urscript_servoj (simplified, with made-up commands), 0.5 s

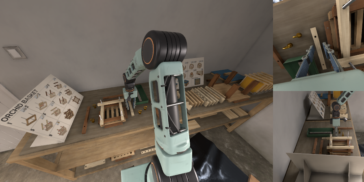R joints 4 30 13 107 -9 44 12, 499 53 48, 0 0 -100, -3 100 0, 38. Torso joints 303. Base. Camera 3 116 630, 75 -17 -64, -22 -98 0
servoj([0.0635, 0.5166, 0.2191, 1.8683, -0.1520, 0.7729, 0.2038])
rq_move(185)
set_torso([0.303])
set_base([0.000, 0.000, 0.0000])

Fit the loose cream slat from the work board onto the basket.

servoj([0.0601, 0.5332, 0.2148, 1.8718, -0.1561, 0.7544, 0.2073])
set_base([0.000, 0.000, 0.0001])
